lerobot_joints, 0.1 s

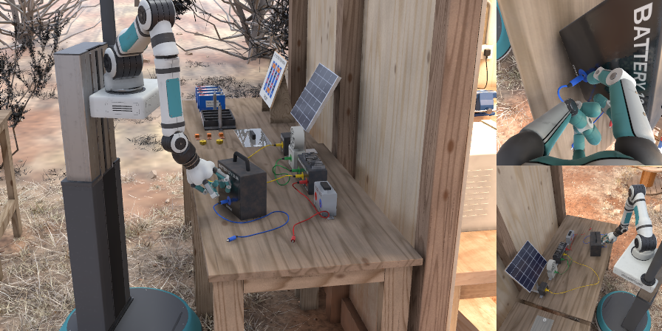R joints 47 51 123 88 36 -97, 441 -195 80, 48 35 -81, 76 -62 18, 46, tips 0 32 91, 33 -11 146, 20 28 147, -16 22 108, 18 6 106. Torso joints 872. Base. Camera 886 -2178 897, -16 93 -33, 99 17 -1
{"j1.pos": 47.2, "j2.pos": 51.0, "j3.pos": 122.6, "j4.pos": 87.9, "j5.pos": 35.7, "j6.pos": -97.0, "grip.pos": 29, "thumb_x.pos": 0.0, "thumb_y.pos": 31.7, "thumb_z.pos": 90.9, "index_x.pos": 32.7, "index_y.pos": -11.0, "index_z.pos": 146.5, "middle_x.pos": 20.4, "middle_y.pos": 27.8, "middle_z.pos": 146.8, "ring_x.pos": -16.1, "ring_y.pos": 21.7, "ring_z.pos": 107.9, "little_x.pos": 18.3, "little_y.pos": 5.6, "little_z.pos": 105.8, "t1.pos": 872.0, "forward.pos": 0.0, "left.pos": 0.0, "turn_left.pos": 0.0}

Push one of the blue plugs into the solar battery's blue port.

{"j1.pos": 47.7, "j2.pos": 52.8, "j3.pos": 121.3, "j4.pos": 87.5, "j5.pos": 36.5, "j6.pos": -97.6, "grip.pos": 28, "thumb_x.pos": 0.0, "thumb_y.pos": 27.9, "thumb_z.pos": 100.7, "index_x.pos": 32.7, "index_y.pos": -10.8, "index_z.pos": 146.7, "middle_x.pos": 19.9, "middle_y.pos": 27.4, "middle_z.pos": 146.8, "ring_x.pos": -16.1, "ring_y.pos": 21.8, "ring_z.pos": 107.9, "little_x.pos": 23.4, "little_y.pos": 7.9, "little_z.pos": 91.2, "t1.pos": 871.9, "forward.pos": 0.0, "left.pos": -0.2, "turn_left.pos": 0.0}
